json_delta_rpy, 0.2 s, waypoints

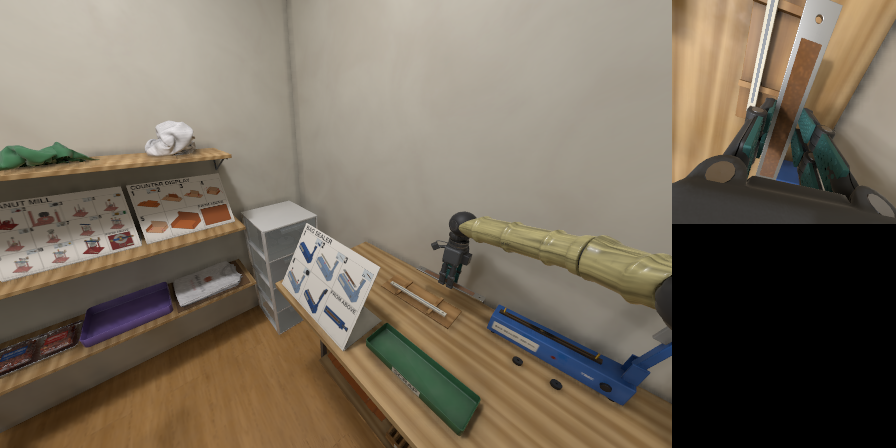R 930 10 131, -1 0 -100, 95 -32 -1, 31. Camera 130 45 688, 78 45 -43, 50 -87 0

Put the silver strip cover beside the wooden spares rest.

{"arm": {"position": {"x": 9.3, "y": 50.3, "z": -10.2}, "rotation": {"roll": 0.0, "pitch": -0.5, "yaw": 0.0}, "grip": 0.19}}
